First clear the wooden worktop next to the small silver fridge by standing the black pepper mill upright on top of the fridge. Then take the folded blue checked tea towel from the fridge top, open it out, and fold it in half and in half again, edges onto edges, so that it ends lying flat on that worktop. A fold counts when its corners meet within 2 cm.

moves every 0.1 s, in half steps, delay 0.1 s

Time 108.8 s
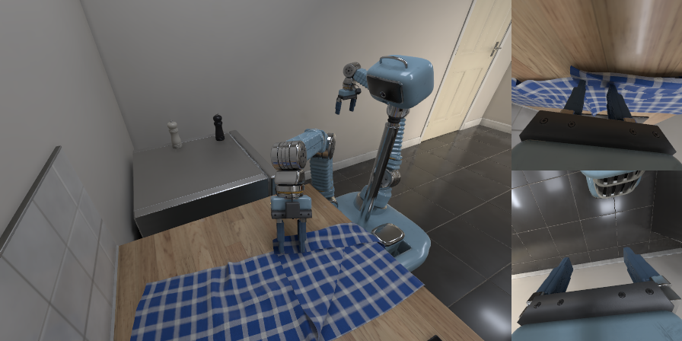C533 R628619583500600500409500458094e675598531 L520618343500584446600500501040e557596439

L502500499502500499490
L502502499500500500490
hold
L502500499500500500497
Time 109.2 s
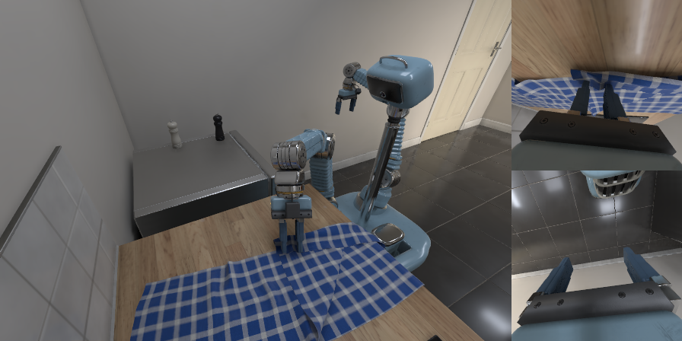C533 R628619583500600500409500458094e675598531 L520618343500584446600500501028e557596439

hold
L500500500503500501490
L500500500503500501490
L502500499500500500497
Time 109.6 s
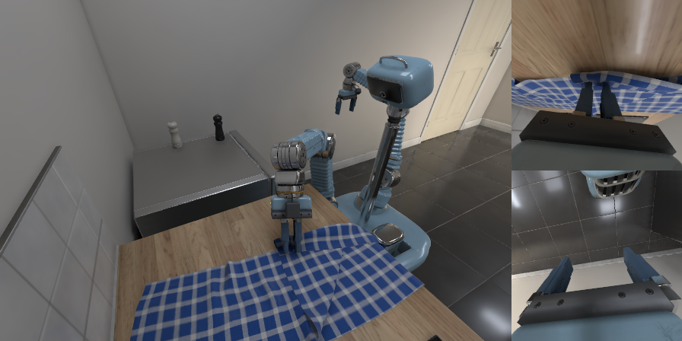C533 R628619583500600500409500458094e675598531 L520618343500584446600500501015e557596439

L502500499500500500500
hold
hold
hold
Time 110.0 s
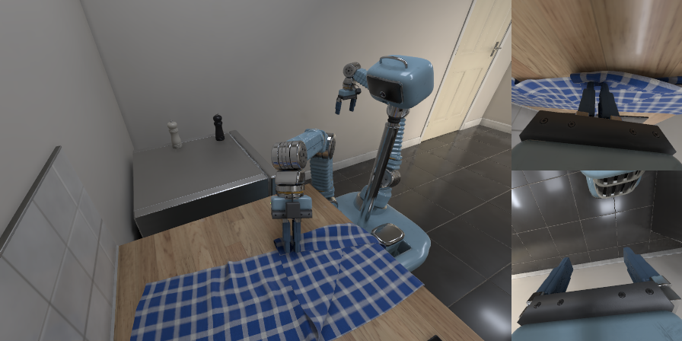C533 R628619583500600500409500458094e675598532 L520618343500585447600500501013e557596439

L500500500500500500494
L500500500500500500494
L502500499502500499495
hold
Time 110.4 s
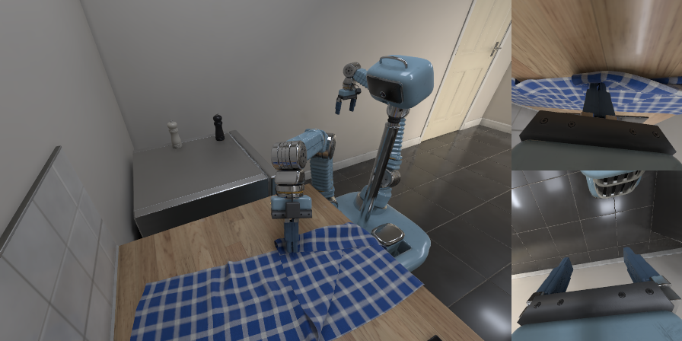C533 R628619583500600500409500458094e675598531 L520618343500584446600500501003e558596439

hold
L502500499500500500500
hold
hold
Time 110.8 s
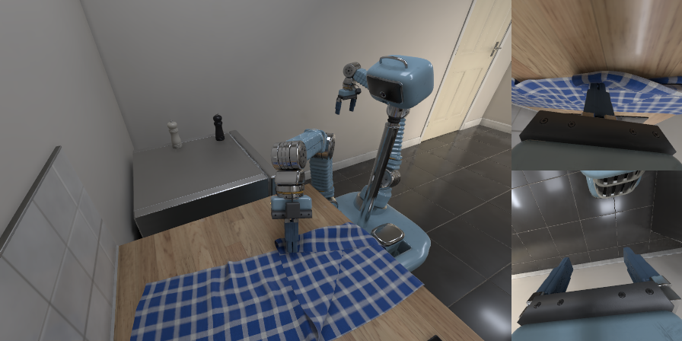C533 R628619583500600500409500458094e675598531 L520618343500585447600500501002e557596439

L502498499499502503500
L502492499499504505500
L503482501498506513500
L504474502497510518500
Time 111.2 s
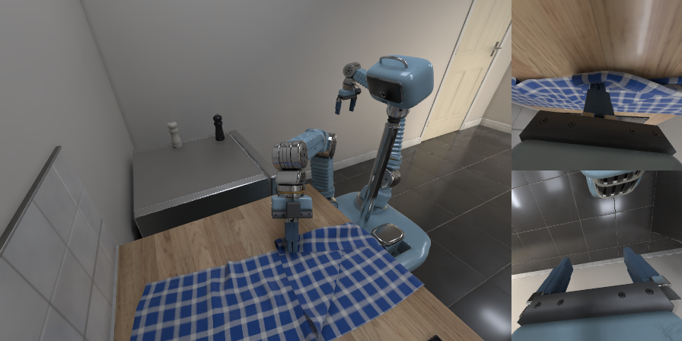C533 R628619583500600500409500458094e675598532 L520617343497584446600502499002e560595439

L506468503495514524500
L507466505493514525500
L506468503495512524500
L504476502497510518500
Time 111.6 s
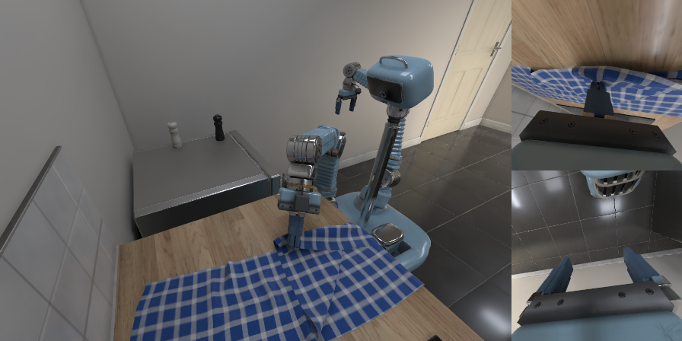C533 R628618583500600500409500458094e675598532 L521612344481581444598517491002e571594441

L503486501
hold
hold
L502496499
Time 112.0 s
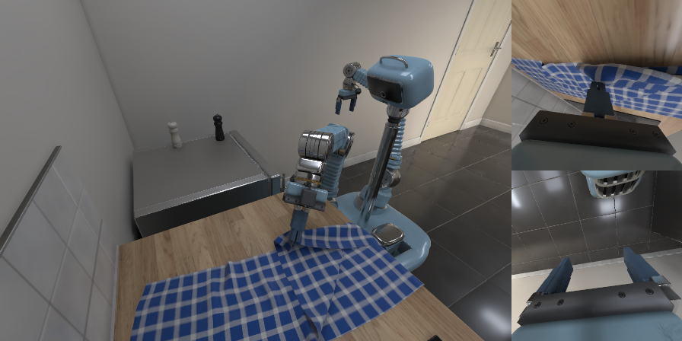C533 R628619583500600500409500458094e675598531 L522610344474579444597523487002e573594441

hold
L503494501498502501500
L509484504494504501500
L520466511486504499500
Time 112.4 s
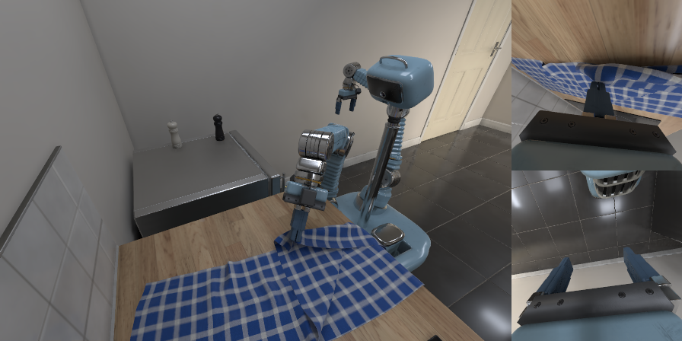C533 R628618583500600500409500458094e675598532 L522609344474578444596523486002e573594441

L535444521477506497500
L549426532471510494500
L562416540468512489500
L568416546467512482500
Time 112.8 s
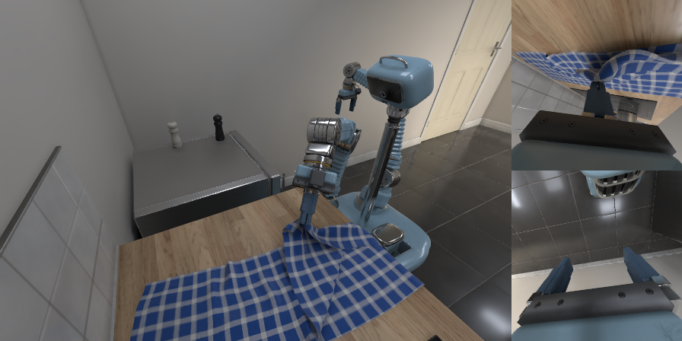C533 R628619583500600500409500458094e675598531 L529598349473570433596517478002e581593447

L574422547468512477500
L576430551471512473500
L574440552476512470500
L570448557479512468500
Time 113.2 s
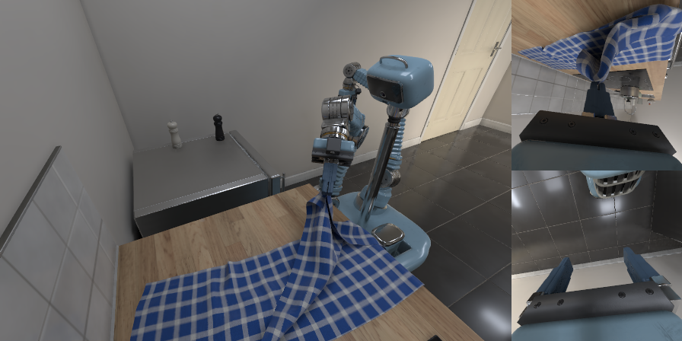C533 R628619583500600500409500458094e675598531 L543584359477558422595496469002e592594458

L561458562481512467500
L553468568482514464500
L544480572486514464500
L537492576490516462500e531522554
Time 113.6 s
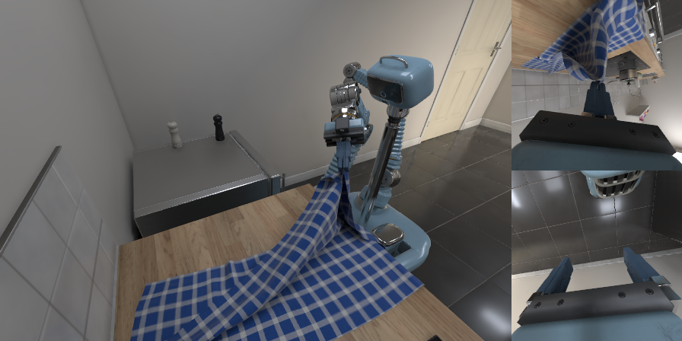C533 R628619583500600500409500458094e675598531 L554576371482552416588471463002e600597468

L527508586493518465500
L518522596499522466500
L507538600505524472500
L497554599510526473500
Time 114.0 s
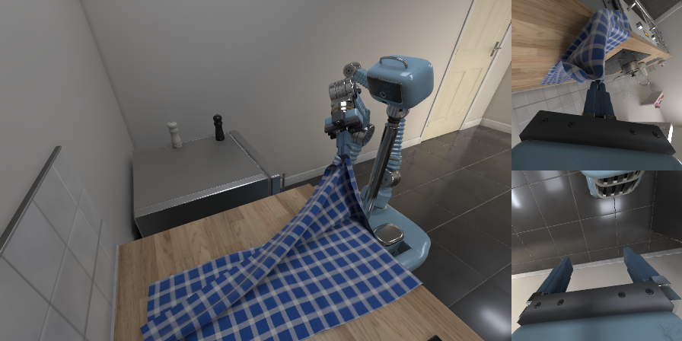C533 R628619583500600500409500458094e675599532 L559579389483552416574450455002e608602478

L490568587516522479500
L489576573519520482500
L490580559522518487500
L492580546524516489500
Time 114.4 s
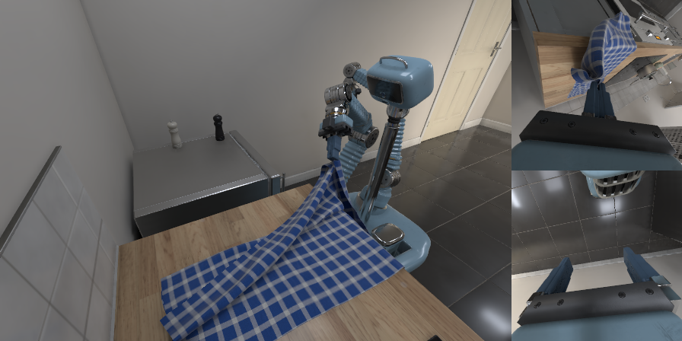C533 R628619583500600500409500458094e675599532 L558592405480561424559446440002e616608485

L492580537525514490500
L491576533523512491500
L494564529518510492500
L494548522515508494500
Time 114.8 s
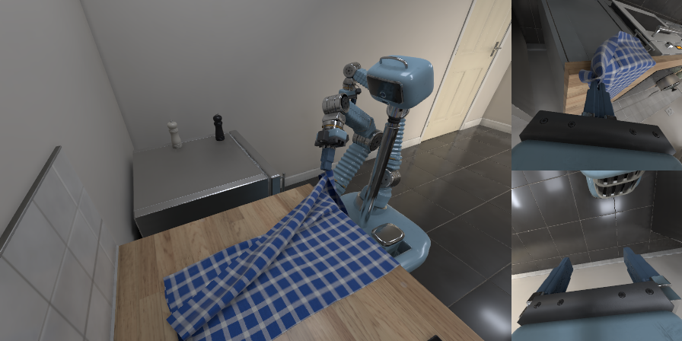C533 R628619583500600500409500458094e675599532 L556607413477573435550452428002e622612485

L497526511
L499510503
hold
hold
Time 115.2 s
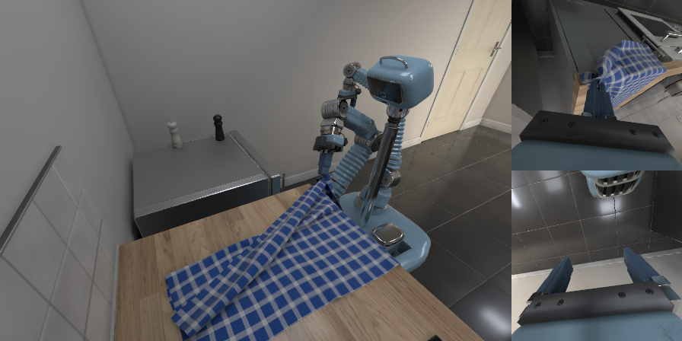C533 R628619583500600500409500458094e675599532 L556612416477576439547454425002e624614485

hold
hold
L498498497
hold
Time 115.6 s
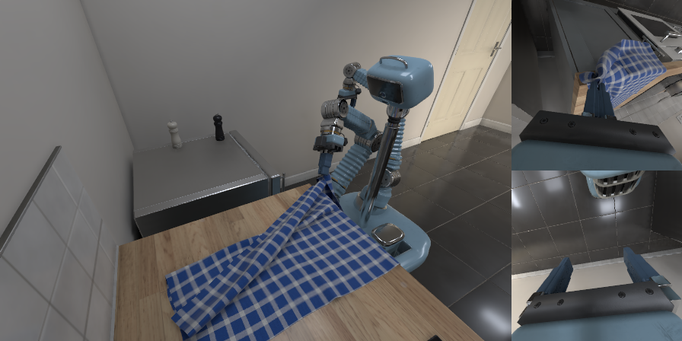C533 R628619583500600500409500458094e675599532 L556612416477576439547454425002e624614485

hold
L498498497
hold
hold
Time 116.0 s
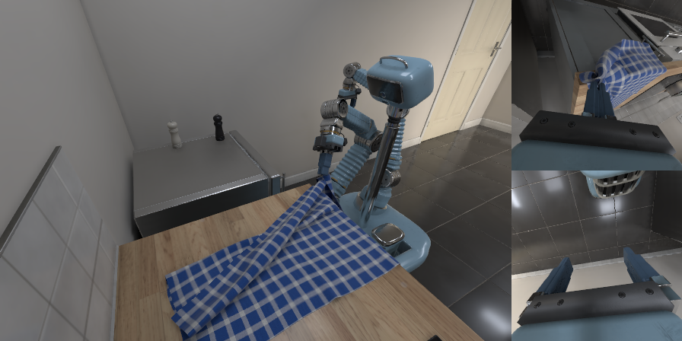C533 R628619583500600500409500458094e675599532 L555612415477576439547454425002e624614485

hold
hold
hold
L501504497
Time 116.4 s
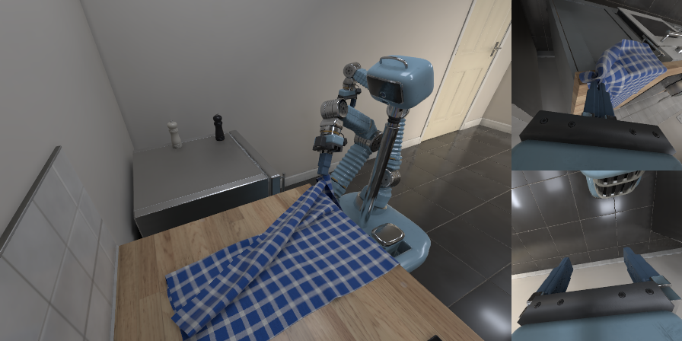C533 R628619583500600500409500458094e675599532 L555612415477576439547454425002e624614485

L501510497
L501512497
L499510498500500500522
L499502498
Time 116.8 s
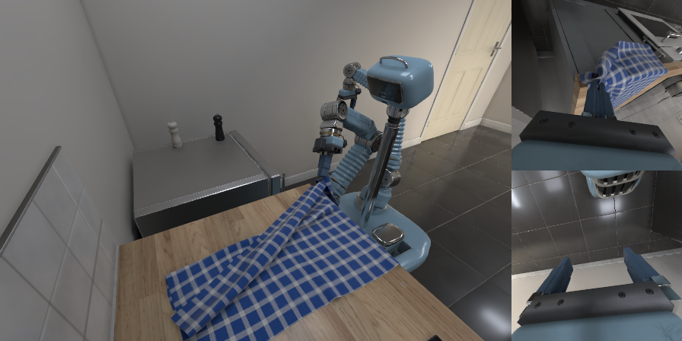C533 R628619583500600500409500458094e675599532 L556614415477576439547454425003e624614485

L499496498500500500530
L501490497
L501484497e491494501
L500470496e485488497
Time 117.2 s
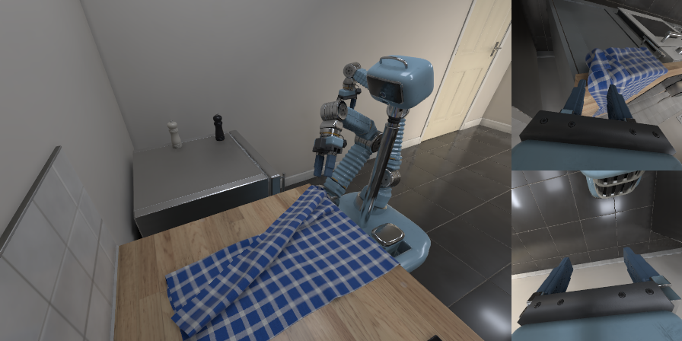C533 R628619583500600500409500458094e675599532 L556614415477576439547454425040e624614485

L495456491503500501505e479480491
L483448471505496504500
L469448446507494508507
L452466421508490514500
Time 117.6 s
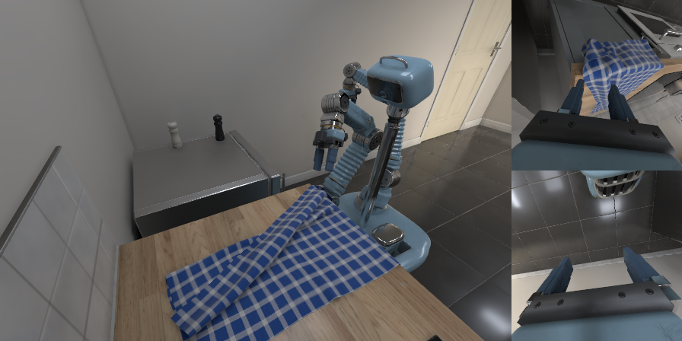C533 R628619583500600500409500458094e675599532 L554605412477577440549456425052e620610483

L443486406510488517507
L439500399511486519500
L438502397511486519507
L439502399510488517500
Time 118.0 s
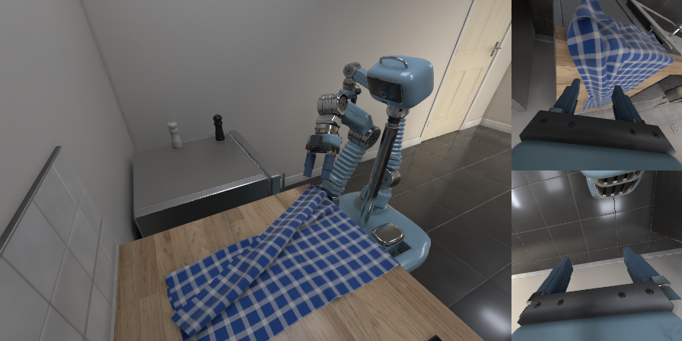C533 R628619583500600500409500458094e675599532 L543603395473579444559468426066e610602472

L438504397510488517508
L438504397511486519500
L438502397511486519507
L439502399509486520500
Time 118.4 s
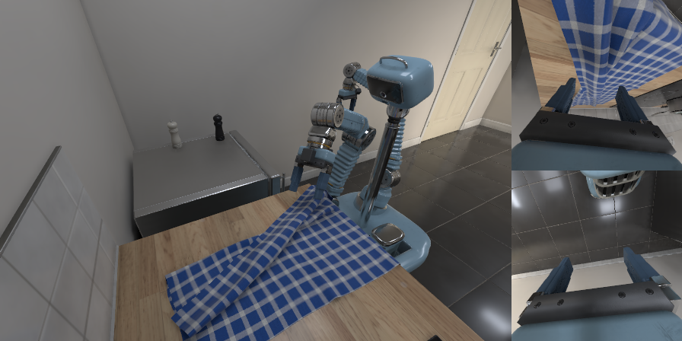C533 R628619583500600500409500458094e675599532 L530603374468580449569482430081e596595455

L439502399508488518506
L442502404510488517500
L445500409509488516503
L456500428506490515500
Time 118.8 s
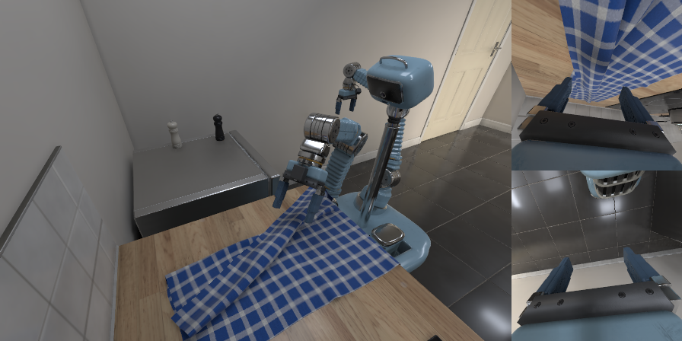C533 R628619583500600500409500458094e675599532 L519604356464580452576495435090e582594441

L470500448503492510500
L487498473501496506500
hold
hold
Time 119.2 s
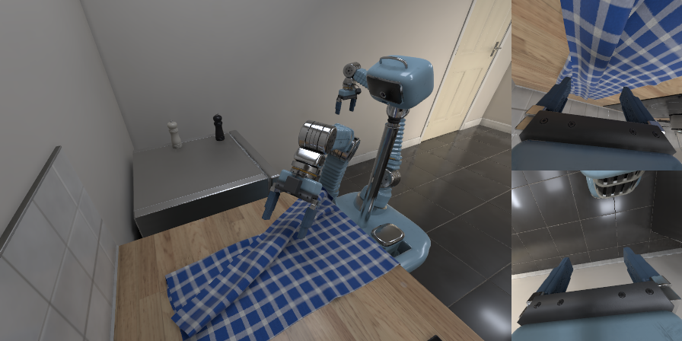C533 R628618583500600500409500458094e675599532 L515604349462579452578500438090e576595436

hold
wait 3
L501498502
hold
hold
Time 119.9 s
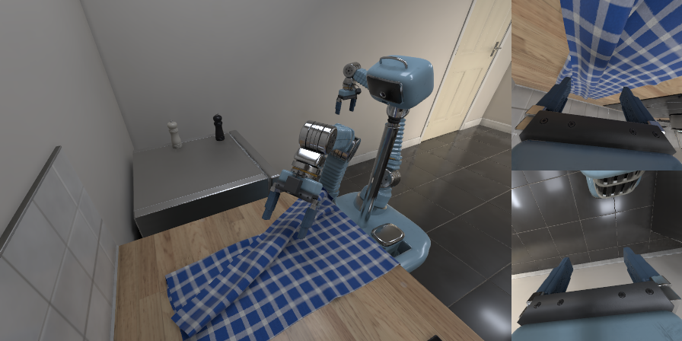C533 R628618583500600500409500458094e675599532 L515604349461579452578500438090e576595436

hold
L496512489501500502500
L488530479
L480550470504500502500e490502490
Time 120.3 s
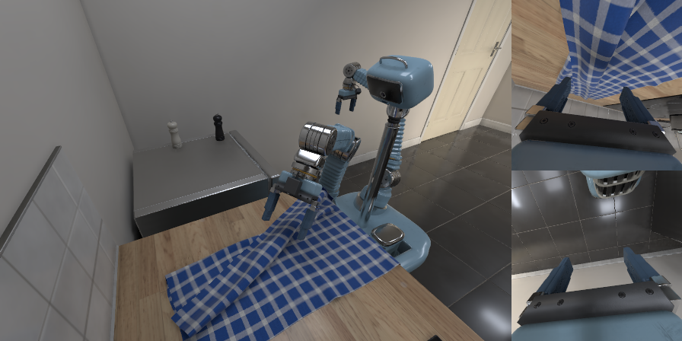C533 R628619583500600500409500458094e675599532 L514607347461579452578501438090e576595435

L476560467504500502500e489504488
L483554475502500503500e495502491
L492542486
L500520496
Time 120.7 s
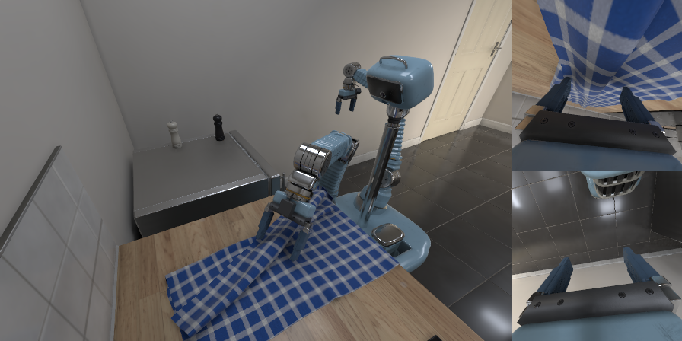C533 R628618583500600500409500458094e675599532 L510617343460579453578503438090e575596434

L501506497
L491504484499500503500
L478504471498502504500
L469504458494502506500
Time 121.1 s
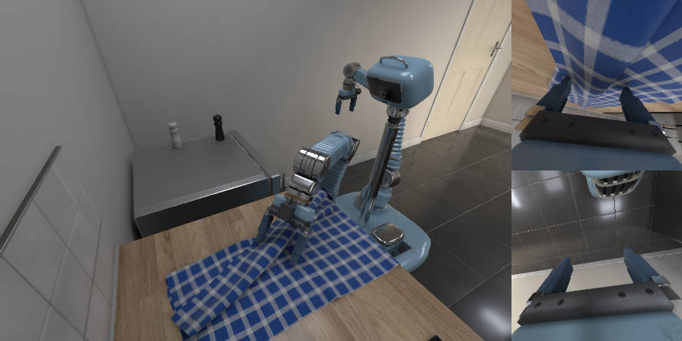C533 R628619583500600500409500458094e675599532 L509618341459578452578503438090e575596434

L463504452494504506500
L465502448493504508500
L466502446493504508500
L468502445493504508500
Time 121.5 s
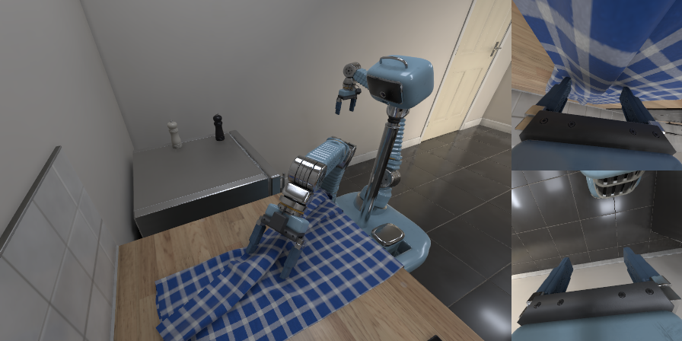C533 R628619583500600500409500458094e675599532 L503618332455574449576502436090e570598427

L471502445493504508500
L473502449495502507500
L479502456495502507500
L486502471
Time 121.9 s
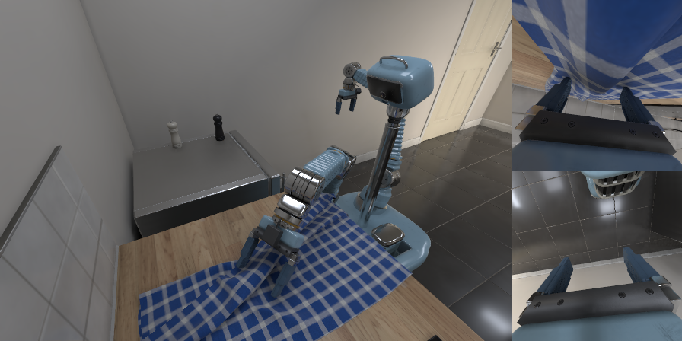C533 R628619583500600500409500458094e675599532 L498618323451569447575502434090e568602418

hold
L502492499
L504480507
L507464512
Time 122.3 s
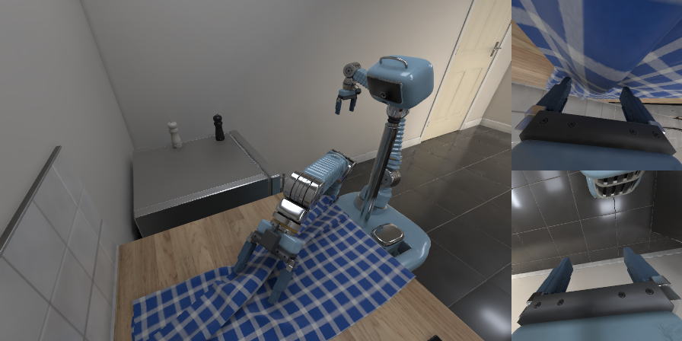C533 R628619583500600500409500458094e675599532 L497617321450568446575503434090e567604415

L509454516
L510456513
L508466509
L505482504
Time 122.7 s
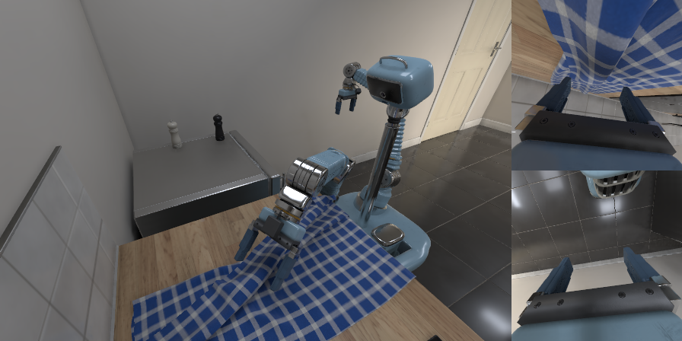C533 R628618583500600500409500458094e675599532 L498610323450568447575503434090e566604416

hold
L500496500
hold
hold
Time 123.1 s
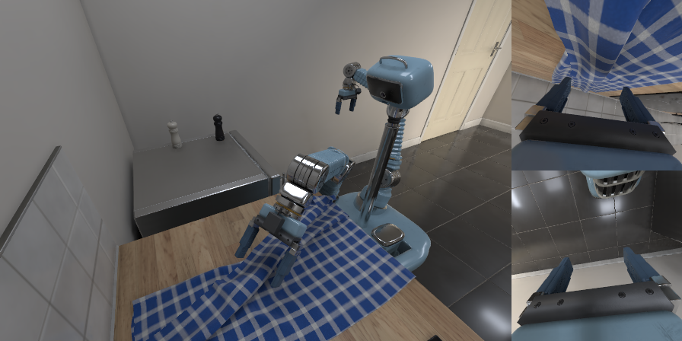C533 R628618583500600500409500458094e675599532 L499608324450568447575503434090e566604416

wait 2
L489494502497496502486
L476492502493492504461
L457488506487490505500
L453486506485488506472
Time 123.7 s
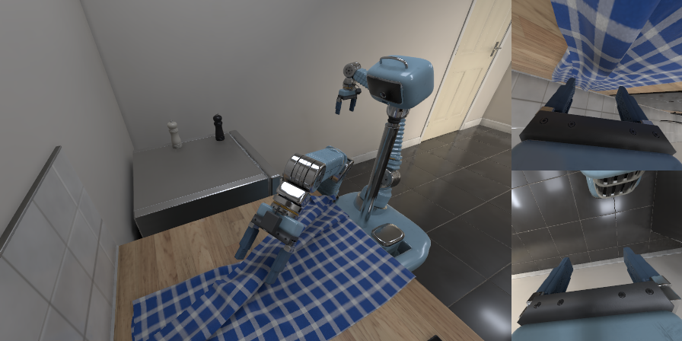C533 R628618583500600500409500458094e675599532 L496608324450566444576503435068e564603417

L456486507487488505500
L468488505490490506500
L482492501
hold
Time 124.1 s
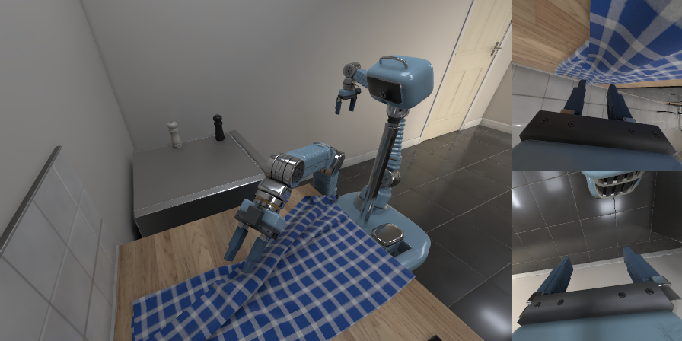C533 R628618583500600500409500458094e675599532 L488606325453560435581500441040e559601423

L502496499500500500500
hold
hold
L496510489
L487526478
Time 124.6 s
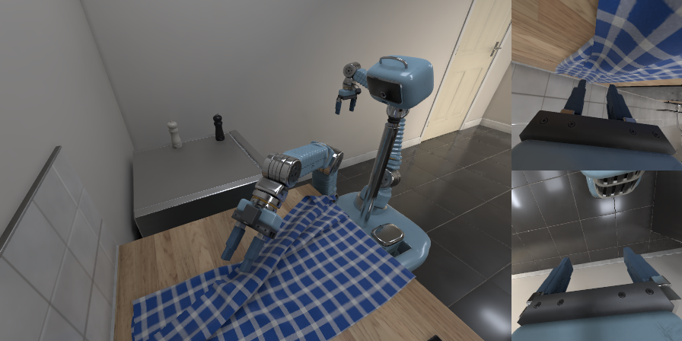C533 R628618583500600500409500458094e675599532 L487606325453559434581500442040e559601423

L482542469
L485548470
L491544480
L499534491
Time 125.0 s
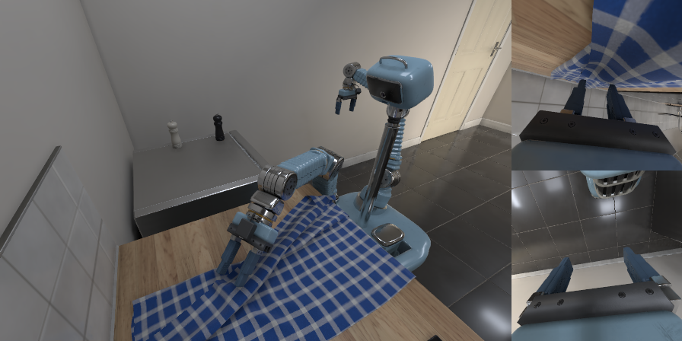C533 R628618583500600500409500458094e675599532 L484613320453559434581500442040e558603419

L503516501
hold
hold
L502502499502500499490
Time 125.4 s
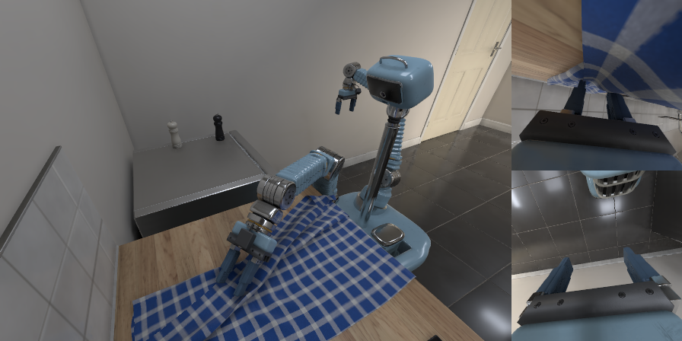C533 R628619583500600500409500458094e675599532 L484617319452558434581500442040e559603419

L500502500502500499490
L502502499502500499495
hold
L502502499499500498490
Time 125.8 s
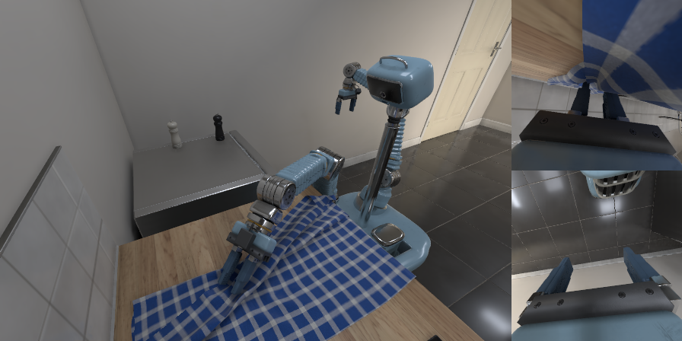C533 R628619583500600500409500458094e675599532 L484617319452558434581500442027e558603419

L502502499499500498490
L502502499500500500496
L502502499502500499500
hold
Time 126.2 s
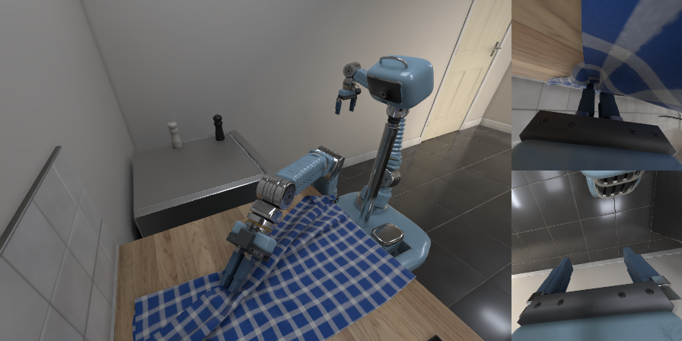C533 R628619583500600500409500458094e675599532 L484617319452558434581500442014e558603419

L502502499502500499493
L502502499502500499493
hold
hold
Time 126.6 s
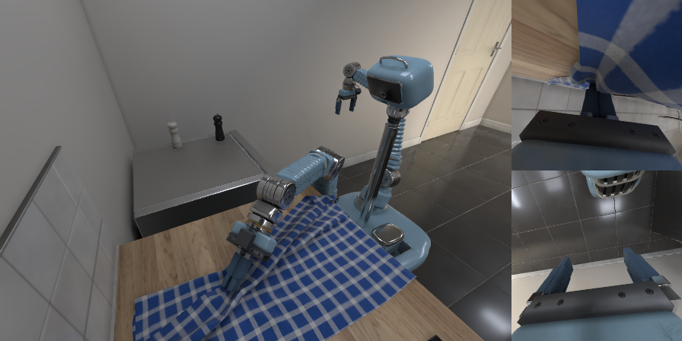C533 R628619583500600500409500458094e675599532 L484617319452558434581500442005e558603419

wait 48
L502500499500500500500
L502492499496500500500
L501482502492498502500
L502468503488498503500
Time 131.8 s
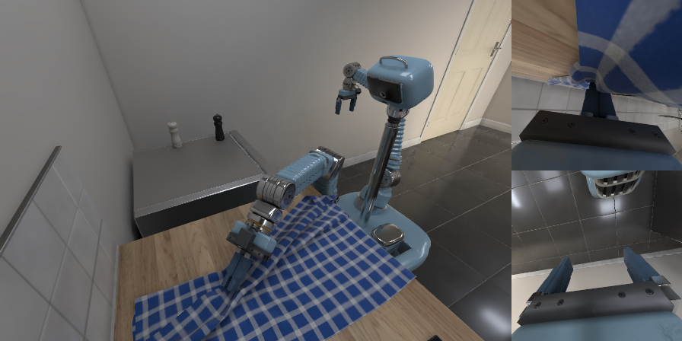C533 R628618583500600500409500458094e675599532 L484617319453557433581499442005e558603420

L501460506486498504500
L500462504486500504500
L499472503488500503500
L501482502
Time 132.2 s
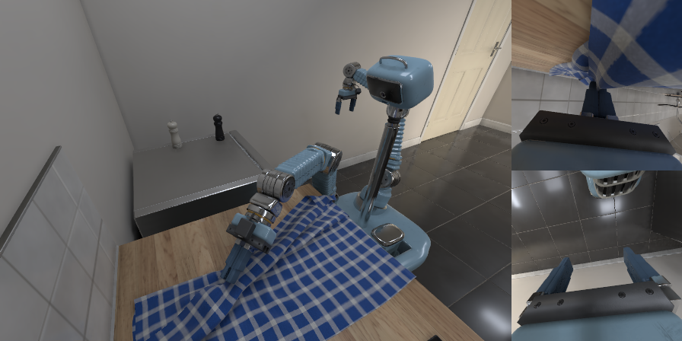C533 R628618583500600500409500458094e675599532 L483610320452549427582495443005e558601425

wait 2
L502498499
hold
L501490502498500501500
L499478505495502503500
